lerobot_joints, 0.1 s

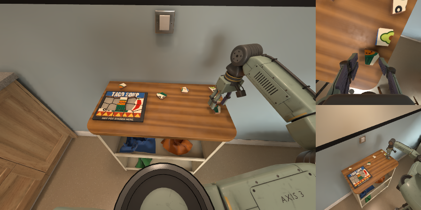R joints 79 97 -78 99 99 -100 2, 670 -244 906, 0 2 -100, 34 -94 -2, 56. Torso joints 615. Base. Camera 234 9 1342, 66 8 -75, 12 -99 0
{"j1.pos": 79.0, "j2.pos": 96.6, "j3.pos": -78.4, "j4.pos": 98.8, "j5.pos": 99.3, "j6.pos": -100.1, "j7.pos": 1.8, "grip.pos": 47, "t1.pos": 614.8, "forward.pos": 0.0, "left.pos": 0.0, "turn_left.pos": 0.0}

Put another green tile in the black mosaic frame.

{"j1.pos": 79.4, "j2.pos": 96.4, "j3.pos": -79.2, "j4.pos": 98.0, "j5.pos": 98.4, "j6.pos": -99.6, "j7.pos": -0.6, "grip.pos": 47, "t1.pos": 613.0, "forward.pos": 0.0, "left.pos": 0.0, "turn_left.pos": 0.0}
